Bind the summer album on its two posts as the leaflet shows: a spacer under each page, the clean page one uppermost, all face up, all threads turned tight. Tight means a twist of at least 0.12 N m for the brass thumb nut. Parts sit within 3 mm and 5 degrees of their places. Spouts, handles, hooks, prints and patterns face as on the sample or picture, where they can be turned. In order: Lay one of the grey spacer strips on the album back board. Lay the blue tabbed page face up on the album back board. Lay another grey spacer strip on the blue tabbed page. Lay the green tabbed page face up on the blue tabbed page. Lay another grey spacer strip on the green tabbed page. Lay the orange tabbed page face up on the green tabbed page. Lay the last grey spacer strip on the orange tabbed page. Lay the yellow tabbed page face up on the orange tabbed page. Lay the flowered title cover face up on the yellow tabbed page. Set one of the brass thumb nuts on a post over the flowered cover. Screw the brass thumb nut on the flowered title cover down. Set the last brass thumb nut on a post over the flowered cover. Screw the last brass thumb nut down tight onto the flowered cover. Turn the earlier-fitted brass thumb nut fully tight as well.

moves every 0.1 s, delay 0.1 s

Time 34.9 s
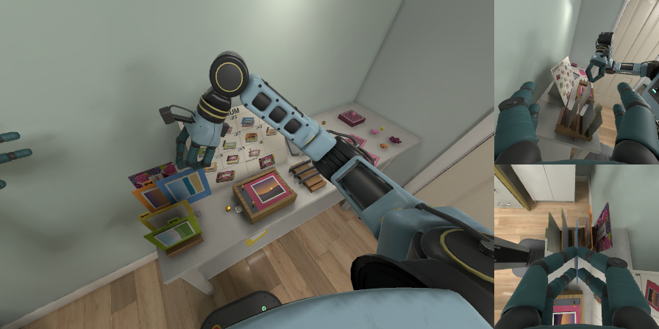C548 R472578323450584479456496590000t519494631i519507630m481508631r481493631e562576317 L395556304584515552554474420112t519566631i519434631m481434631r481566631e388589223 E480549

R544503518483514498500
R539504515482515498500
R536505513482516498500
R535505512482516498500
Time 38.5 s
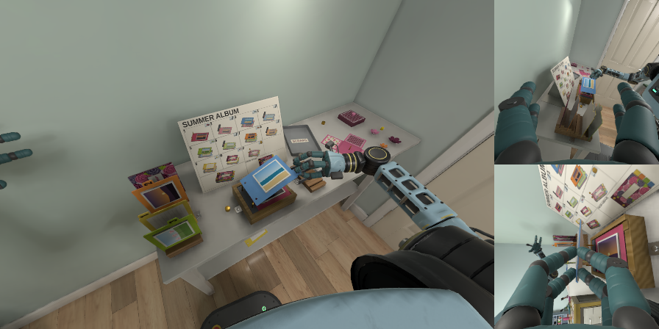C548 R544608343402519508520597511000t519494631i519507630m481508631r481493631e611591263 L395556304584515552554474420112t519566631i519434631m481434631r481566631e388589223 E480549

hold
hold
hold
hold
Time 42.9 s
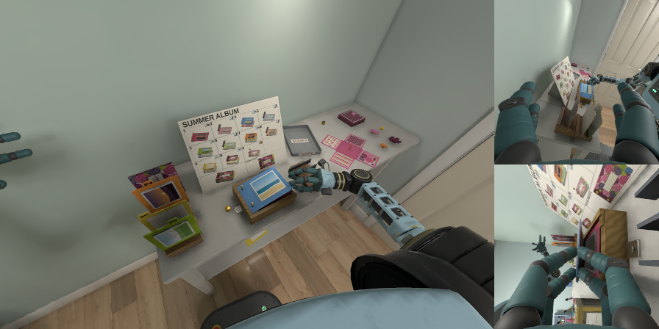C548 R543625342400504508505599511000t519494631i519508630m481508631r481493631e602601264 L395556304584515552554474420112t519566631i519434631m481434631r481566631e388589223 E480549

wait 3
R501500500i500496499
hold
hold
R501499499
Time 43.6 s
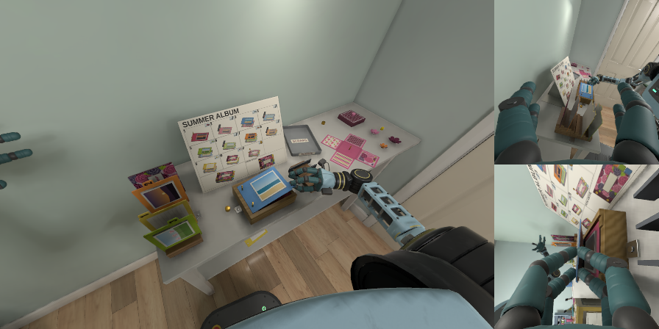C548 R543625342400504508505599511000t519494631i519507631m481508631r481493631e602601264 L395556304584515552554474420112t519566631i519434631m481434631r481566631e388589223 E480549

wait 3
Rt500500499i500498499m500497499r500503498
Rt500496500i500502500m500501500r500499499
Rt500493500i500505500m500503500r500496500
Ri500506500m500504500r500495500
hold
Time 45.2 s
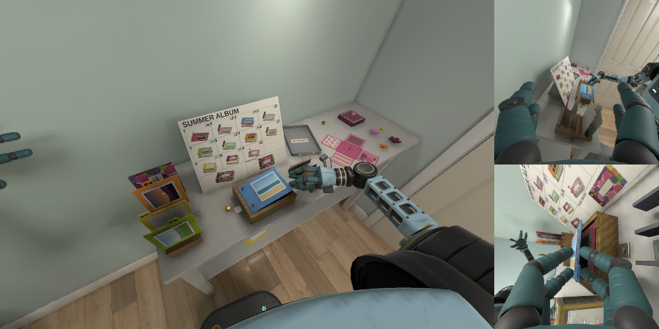C548 R544626342404528510529593524008t519488631i519512631m481512631r481488631e609594263 L395556304584515552554474420112t519566631i519434631m481434631r481566631e388589224 E480549

R506499502509500483500
R505499501507500488500
hold
hold
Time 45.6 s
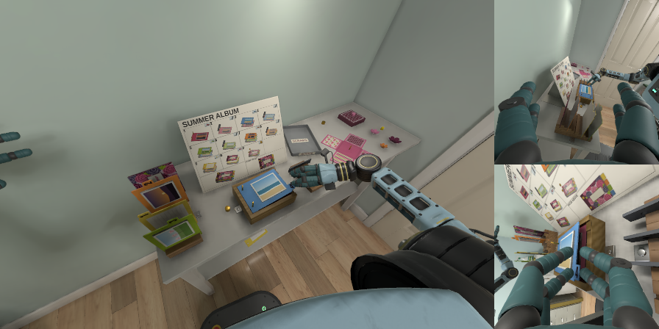C548 R545626343411544514546583533008t519488631i519512631m481512631r481488631e612589262 L395556304584515552554474420112t519566631i519434631m481434631r481566631e388589223 E480549

hold
R504496500504501498500t500495500i500505500m500504500r500496500
R507491500508503496500t500483500i500516500m500516500r500484500
R510487500512505494500t500472500i500528500m500527500r500473500
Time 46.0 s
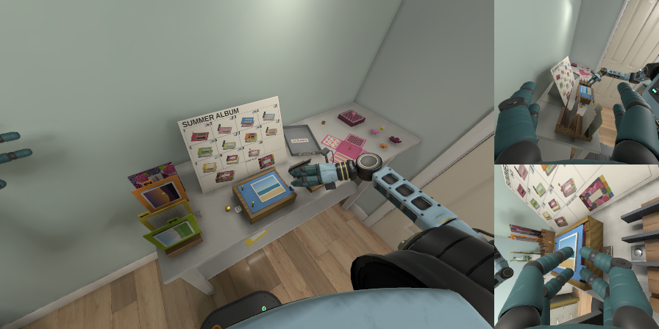C548 R546626344412545516548581535013t519485631i519514631m481514631r481486631e613589260 L395556304584515552554474420112t519566631i519434631m481434631r481566631e388589223 E480549

R512485501514506494500t500466500i500535500m500535500r500465500
R514486501515507493500t500464500i500539500m500539500r500461500
R515487501516507493500t500470497i500536496m500536496r500464496
R517490500516507493500t500479496
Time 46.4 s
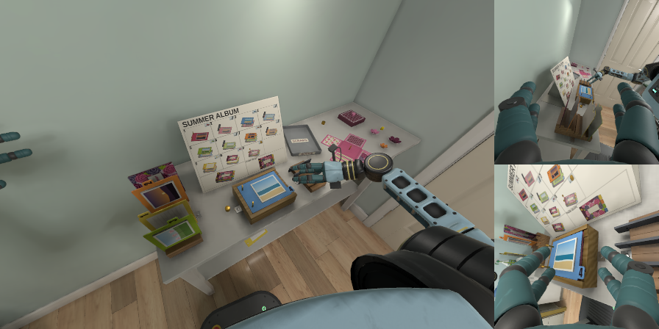C548 R551621345418548530557570543095t519443632i519554632m481554633r481446633e614588253 L395556304584515552554474420112t519566631i519434631m481434631r481566631e388589224 E480549

R518492500516506493500
R519494500516506493500
R519495500515507492500
R519496500515507493500
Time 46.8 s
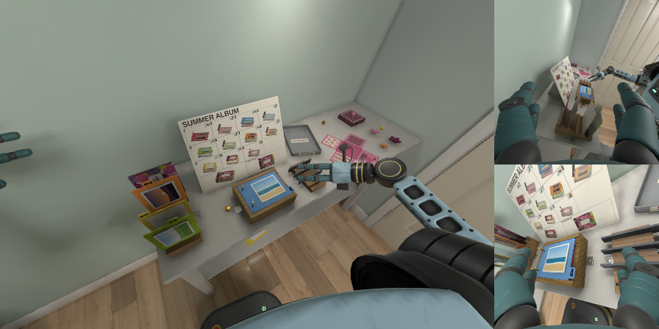C548 R557618345425548545566555551112t519428628i519572628m481571628r481429628e612589244 L395556304584515552554474420112t519566631i519434631m481434631r481566631e388589224 E480549

R518498500516507493500
R516501501516506493500
R514504502516507492500
R512508503516507492500
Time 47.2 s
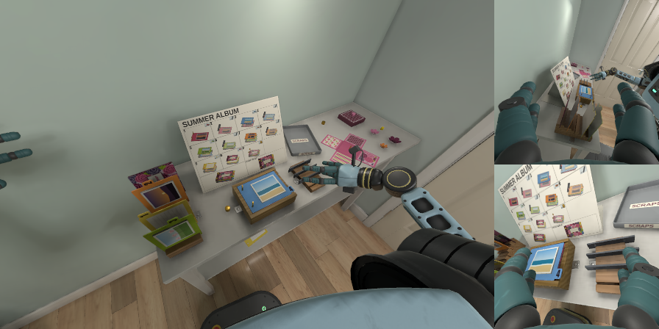C548 R563618346434545560575539554112t519428628i519572628m481572628r481428628e608592236 L395556304584515552554474420112t519566631i519434631m481434631r481566631e388589224 E480549

R510511504516507492500
R508514505516507493500
R507517506515507493500
R507518506515507493500
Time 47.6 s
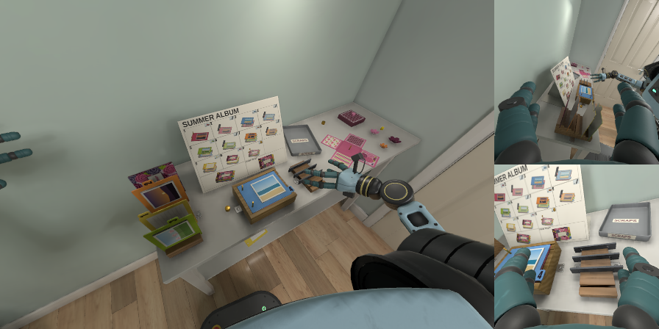C548 R567622348443538573582521553112t519428628i519572628m481572628r481428628e602597231 L395556304584515552554474420112t519566631i519434631m481434631r481566631e388589224 E480549

R507518506515507493500
R506517505514506493500
R505514504512505494500
R503509502508503496500
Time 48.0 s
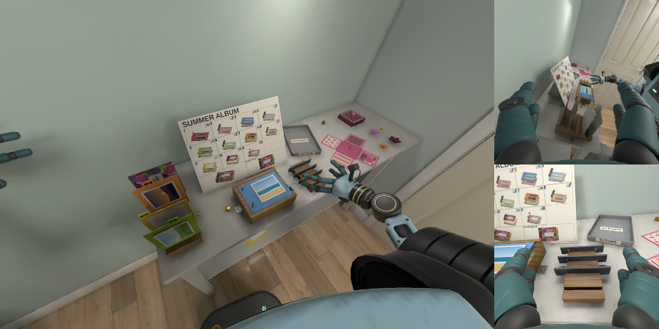C548 R569628351452529583587505549112t519428628i519572628m481572628r481428628e593604229 L395556304584515552554474420112t519566631i519434631m481434631r481566631e388589224 E480549

hold
R501501500
hold
hold
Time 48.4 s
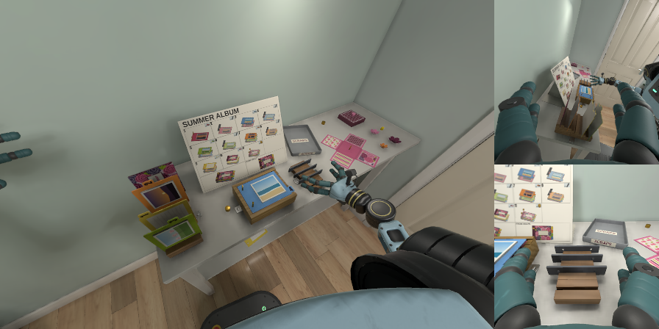C548 R570629351454526585588500547112t519428628i519572628m481572628r481428628e590605229 L395556304584515552554474420112t519566631i519434631m481434631r481566631e388589224 E480549

R498505504
R495510508
R493513511
R493513512
R494510511
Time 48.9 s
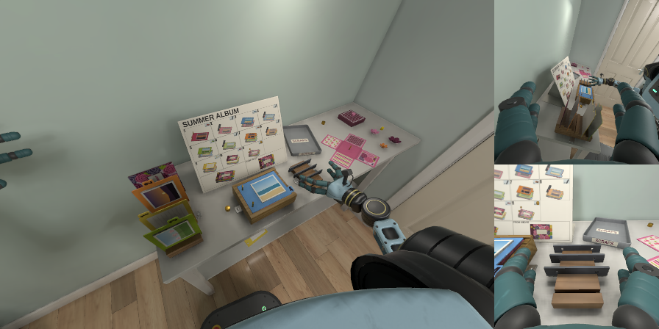C548 R568632354454526585588500547112t519428628i519572628m481572628r481428628e589607231 L395556304584515552554474420112t519566631i519434631m481434631r481566631e388589224 E480549

R495507510
R497504506
hold
hold
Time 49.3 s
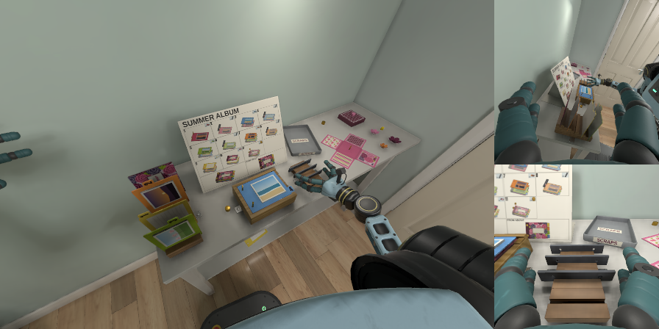C548 R566635357454526585588500547112t519428628i519572628m481572628r481428628e588609235 L395556304584515552554474420112t519566631i519434631m481434631r481566631e388589224 E480549

Rt500505503i500494503m500495503r500505503
Ri500490504
Rt500506503i500496503m500495503r500505503
Rt500506501i500497501m500495501r500506501
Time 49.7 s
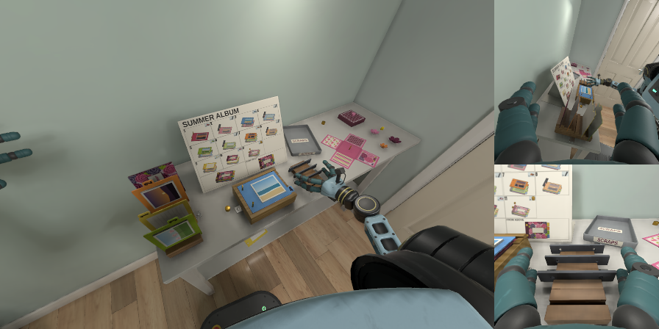C548 R566635358454526585588500547112t519432630i519566630m481568630r481432630e588609235 L395556304584515552554474420112t519566631i519434631m481434631r481566631e388589224 E480549

Rt500502501i500497501m500498501r500503501
Rt500503502i500491503m500493503r500508503
Rt500504502i500490503m500490504r500509504
Ri500491502r500510503
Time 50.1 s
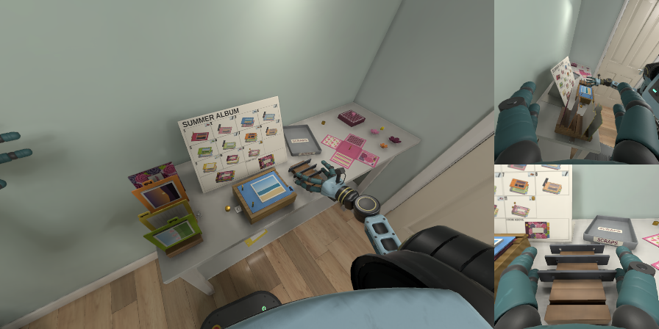C548 R566635358454526585588500547108t519437632i519561632m481567631r481434631e588609235 L395556304584515552554474420112t519566631i519434631m481434631r481566631e388589224 E480549

hold
hold
Rt500501500r500509503
hold
hold
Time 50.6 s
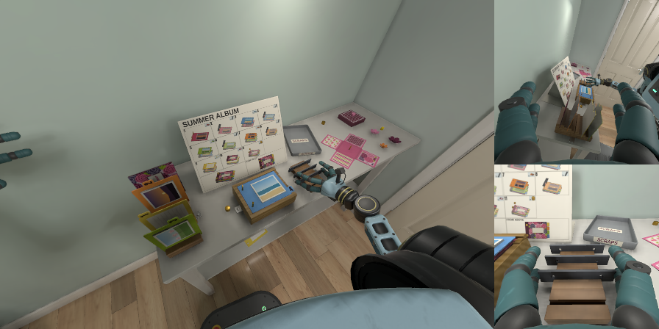C548 R566635358454526585588500547097t519441633i519554634m481566631r481435631e588609235 L395556304584515552554474420112t519566631i519434631m481434631r481566631e388589224 E480549

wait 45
R500500500
hold
hold
R500499500
R500491500e508495500
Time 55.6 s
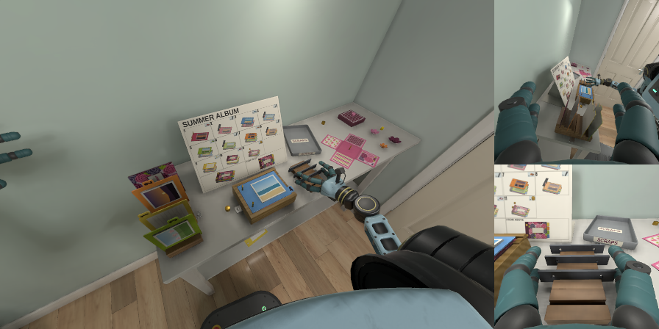C548 R566635358454526585588500547097t519441633i519554634m481566631r481435631e588609235 L395556304584515552554474420112t519566631i519434631m481434631r481566631e388589224 E480549

R500482500500500499500
R496474500499497496500
R491471499498494492500
R485471500496490488500
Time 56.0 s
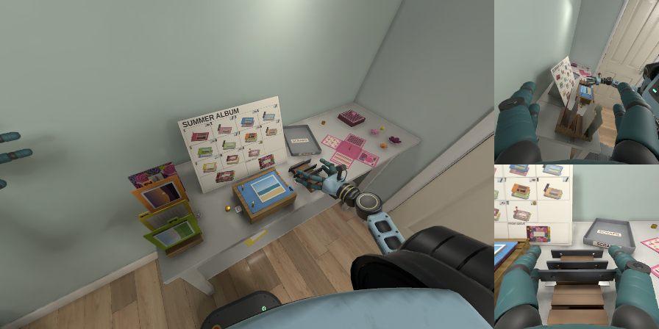C548 R565629358454528584587498548097t519441633i519554634m481566631r481435631e596604236 L395556304584515552554474420112t519566631i519434631m481434631r481566631e388589224 E480549

R481473500496488485500
R480475500495487483500
R480476500495487482500
R479478499495487482500
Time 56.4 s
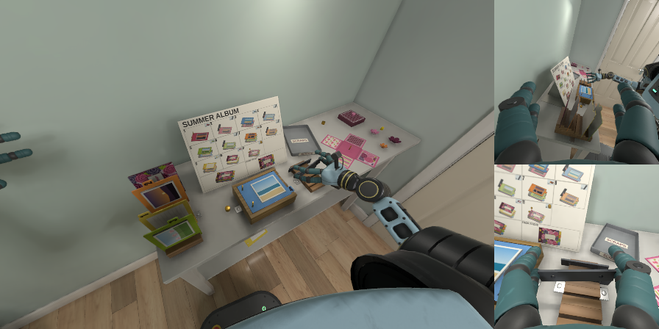C548 R559621358449541576578486561097t519441633i519554634m481566631r481435631e605598243 L395556304584515552554474420112t519566631i519434631m481434631r481566631e388589224 E480549

R478480498495487482500
R477484495495487482500
R475488492495487483500
R474493488495486483500e514477535
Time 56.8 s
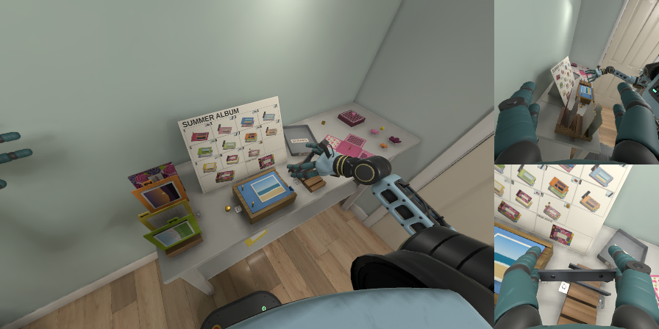C548 R552615357449555566566476571097t519441633i519554634m481566631r481435631e610594251 L395556304584515553554474420112t519566631i519434631m481434631r481566631e388589224 E480549

R472496487495486483500
R472498485495486482500
R471499485494487482500
R471499484494487482500
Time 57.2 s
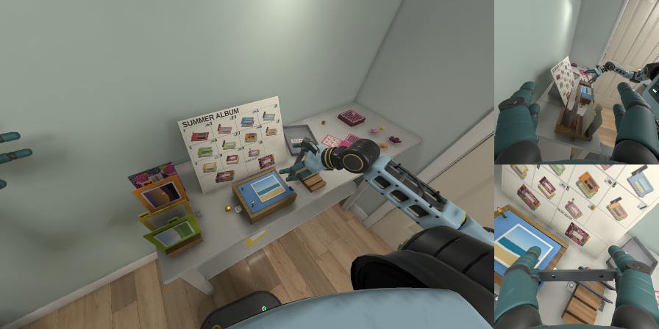C548 R541614352453571552545468583097t519441633i519554634m481566631r481435631e615583267 L395556304584515553555474420112t519566631i519434631m481434631r481566631e388589224 E480549

R472500484494487483500
R474500484495487483500
R475500485495487483500
R474500484495486483500
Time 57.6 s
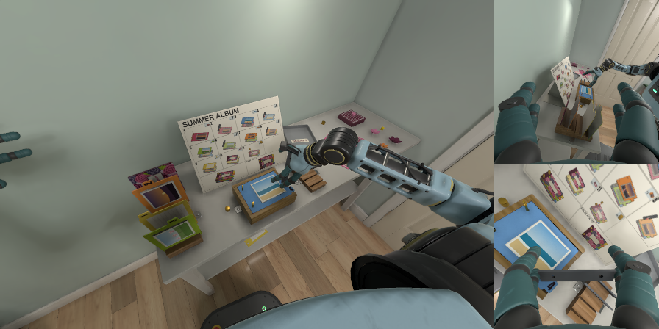C548 R531614347463583541525466591097t519441633i519554634m481566631r481435631e614575282 L395556304584515553555474420112t519566631i519434631m481434631r481566631e388589223 E480549

R472500484494486483500
R471500484494486482500
R471500484494486482500
R472501484495486482500
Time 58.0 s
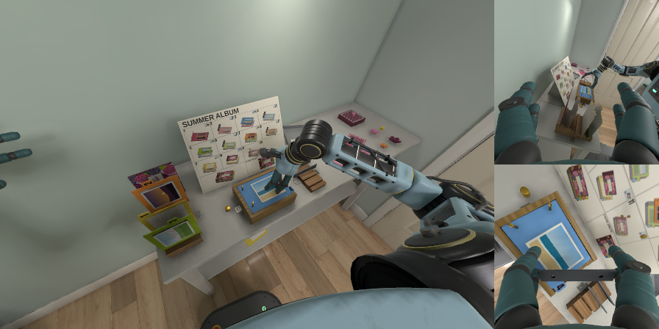C548 R523615342474591531505469595097t519441633i519554634m481566631r481435631e604583291 L395556304584515553555474420112t519566631i519434631m481434631r481566631e388589223 E480549

R473502484495487483500
R474504483495487483500e456504529
R474506483495487483500e457497528
R475508484495487482500e459491527
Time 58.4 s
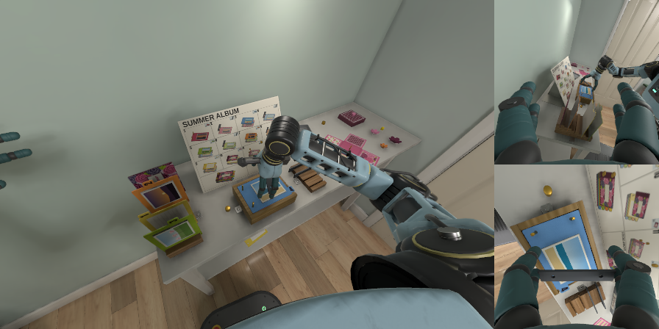C548 R514616337490597522484477596097t519441633i519554634m481566631r481435631e588588302 L395556304584515553555474420112t519566631i519434631m481434631r481566631e388589223 E480549

R475510484495487482500e458489524
R476511484495487482500e458489521
R477511484495487483500e459488518
R481510486495489486500e464487515
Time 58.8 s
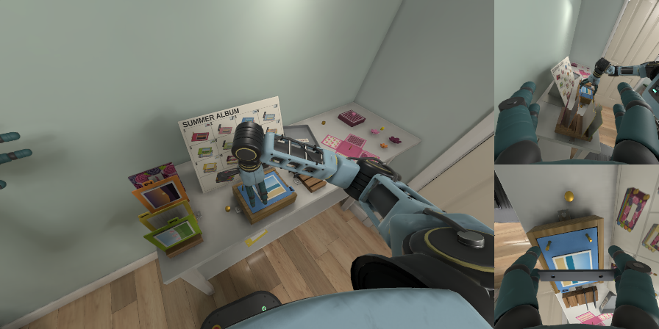C548 R505620331511598515463490592097t519441633i519554634m481566631r481435631e570584312 L395556304584515553555474420112t519566631i519434631m481434631r481566631e388589223 E480549

R485508489496491489500e472486512
R492505493498495493500
R497502497499497497500
hold
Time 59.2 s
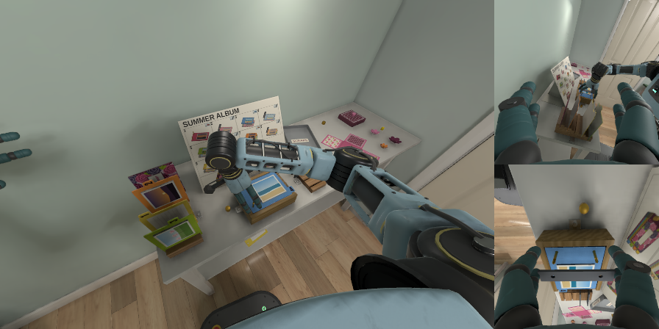C548 R500623327523597513453500588097t519441633i519554634m481566631r481435631e563580315 L395556304584515553554474420112t519566631i519434631m481434631r481566631e388589223 E480549

hold
R501499499
hold
hold
hold
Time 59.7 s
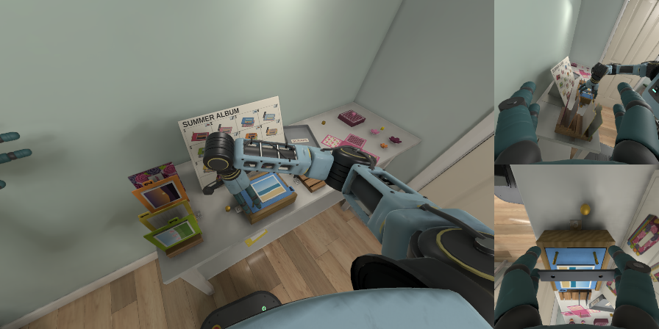C548 R499622327523597512453500588097t519441633i519554634m481566631r481435631e563580315 L395556304584515552554474420112t519566631i519434631m481434631r481566631e388589223 E480549

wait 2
R500503498498500503500
R499506496497501505500e506498500
R499508496497501505500e507496501
R500508497e505494502
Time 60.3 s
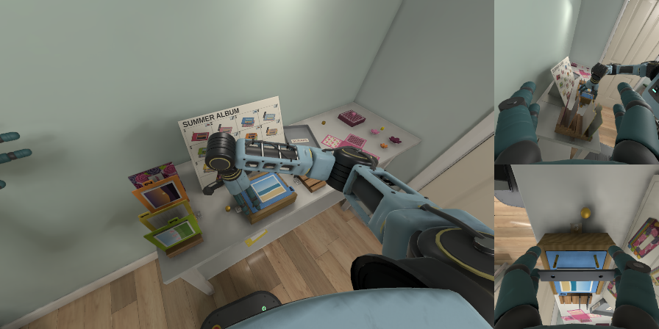C548 R499624326519598510453500588097t519441633i519554634m481566631r481435631e564580315 L395556304584515552554474420112t519566631i519434631m481434631r481566631e388589223 E480549

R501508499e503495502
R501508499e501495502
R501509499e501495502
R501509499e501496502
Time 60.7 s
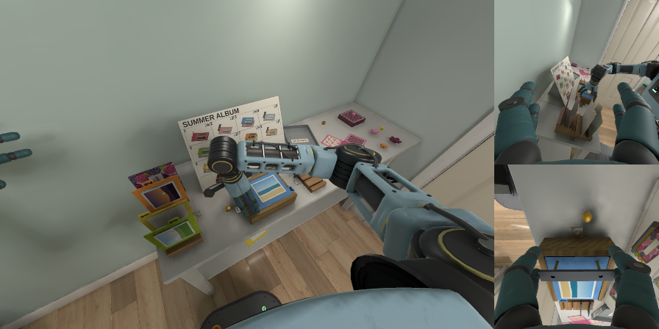C548 R499627326518598509453500588097t519441633i519554634m481566631r481435631e565578316 L395556304584515552554474420112t519566631i519434631m481434631r481566631e388589223 E480549

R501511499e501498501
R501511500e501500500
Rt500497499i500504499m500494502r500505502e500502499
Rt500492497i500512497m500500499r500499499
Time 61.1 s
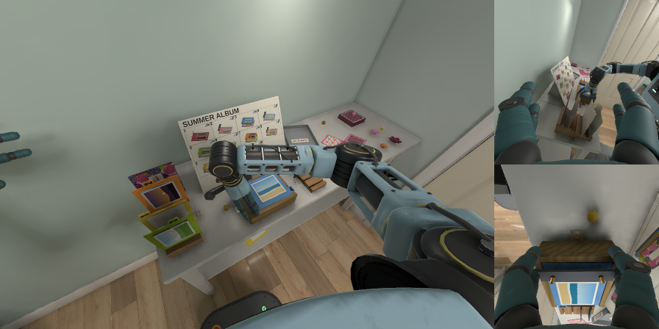C548 R499631326518598509453500589098t519440633i519554634m481566631r481434631e565578316 L395556304584515552554474420112t519566631i519434631m481434631r481566631e388589223 E480549

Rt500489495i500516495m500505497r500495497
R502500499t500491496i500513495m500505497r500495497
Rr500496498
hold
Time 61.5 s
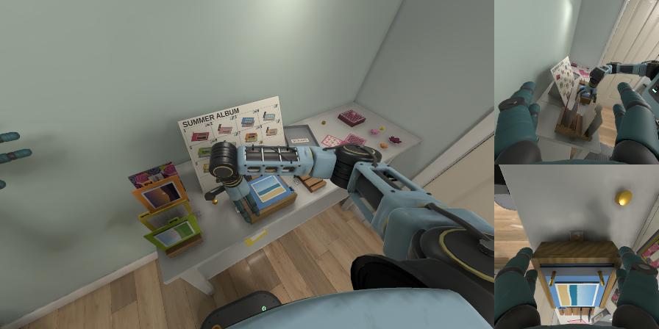C548 R499631326518598509453500588112t519430629i519569629m481570629r481430629e565578316 L395556304584515552554474420112t519566631i519434631m481434631r481566631e388589223 E480549

hold
R501488499i500501500e500491504
R501476499500500501500t500506503i500496503m500495503r500505503e500479508
R500463498499500502500t500512503i500490503m500489503r500511503e502468511
